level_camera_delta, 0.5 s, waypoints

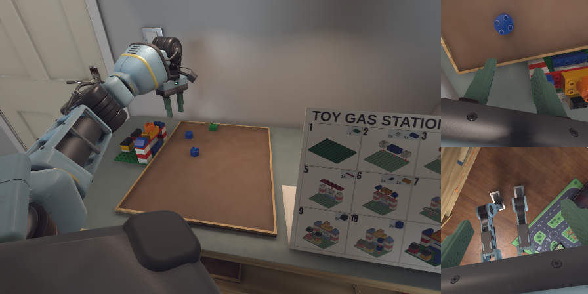R 249 245 -69, 0 100 0, 60 0 -80, 110. L -168 302 676, -1 100 -1, -58 -1 -82, 45. Base. Head 53 34. Camera 423, 0 57 82, 100 0 0

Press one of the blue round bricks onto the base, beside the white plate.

R500500500 L542552504500514500500 B500500500
